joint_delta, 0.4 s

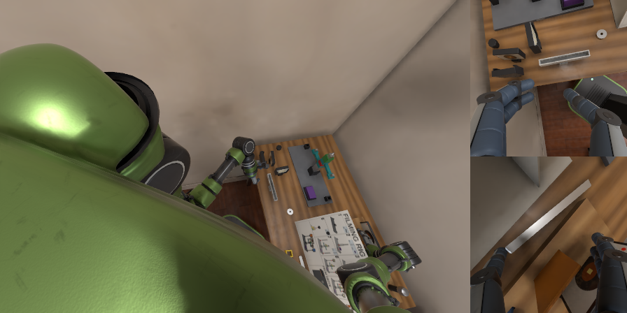R joints 41 18 49 -9 -89 -48, 420 -474 41, 30 21 -93, 95 5 32, 126, tips 0 -75 145, 12 74 147, -12 74 147. L joints -1 -11 104 35 -109 29, 406 120 180, 32 -26 -91, -84 -52 -15, 46, tips 0 32 145, 12 -30 146, -12 -30 146. Torso joints 825. Base. Camera 83 35 1029, 35 26 -90, 58 -81 0

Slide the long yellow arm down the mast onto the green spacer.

R465497505513494531500t500500500i500500500m500500500 L500500500500500500499t500500500i500500500m500500500 B500500500
